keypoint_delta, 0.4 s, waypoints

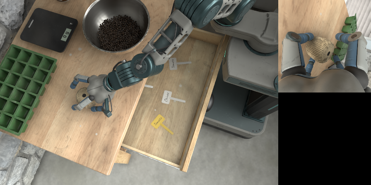R -280 903 253, -74 67 -9, -56 -53 64, 97, tips 0 -58 157, 57 0 157, 0 58 157, -58 0 157. Camera 1112, -7 96 28, 100 8 0

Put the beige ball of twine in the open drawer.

R499501501496495503504504492t500501501i493500500m500493500r501500500
